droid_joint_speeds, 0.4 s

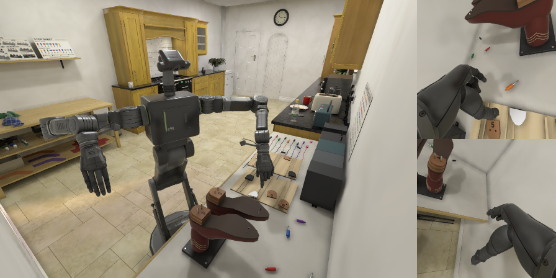R joints 99 108 -82 136 -98 71 -150, 298 -398 326, 0 0 -100, 100 1 0, 96, tips 15 -12 123, 21 106 124, 4 106 125, -13 107 122, -28 104 102. L joints 88 67 -106 110 71 -38 20, 457 264 162, 0 0 -100, -85 52 0, 47, tips 15 -4 125, 15 -89 125, 6 -44 74, -10 -40 66, -21 -39 59. Torso joints 395. Base. Camera 987 -370 778, -76 47 -44, 53 85 0

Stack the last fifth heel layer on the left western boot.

[0.00, 0.00, 0.00, 0.00, 0.00, 0.00, 0.00, 0.00, 0.000, 0.000, 0.000, 0.000, 0.000, 0.000, 0.000, 0.000, 0.000, 0.000, 0.000, 0.000, 0.000, 0.000, 0.000, -0.39, 0.12, 0.17, -0.71, 1.64, 0.03, -2.52, 0.51, 0.000, 0.000, 0.000, 0.000, 0.000, 0.000, 0.000, 0.000, 0.000, 0.000, 0.000, 0.000, 0.000, 0.000, 0.000, 0.000, 0.000, 0.000, 0.000]
